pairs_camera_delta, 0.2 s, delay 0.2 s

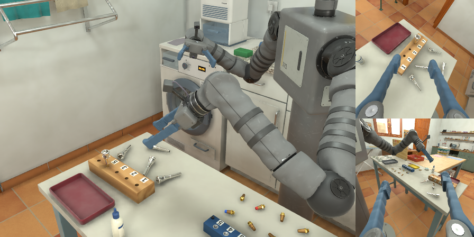R 76 -235 1351, 0 54 -84, -97 -19 -12, 124. L -65 43 964, -68 46 57, 27 -57 78, 69. Camera 695, -3 -88 -47

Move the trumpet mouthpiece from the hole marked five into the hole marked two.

R: position x=+0 y=+0 z=+0 rotation rx=-0.1 ry=+0.1 rz=+0.1 | L: position x=-96 y=+10 z=+65 rotation rx=-6.3 ry=-1.3 rz=-14.1 grip=-12
